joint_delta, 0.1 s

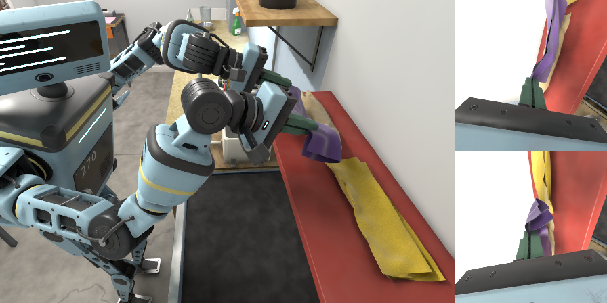R joints 103 16 -25 70 -141 79 -82, 708 -190 452, 88 30 -36, -34 -11 -93, 2. L joints 141 -4 -102 55 63 -69 -19, 676 -21 451, 93 9 -34, -34 -3 -94, 2. Torso joints 484. Base. Camera 590 -599 746, -6 74 -67, 100 9 0

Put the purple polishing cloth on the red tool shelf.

R485504498507501499501498 L487504501513486499513499 T502 B500500500
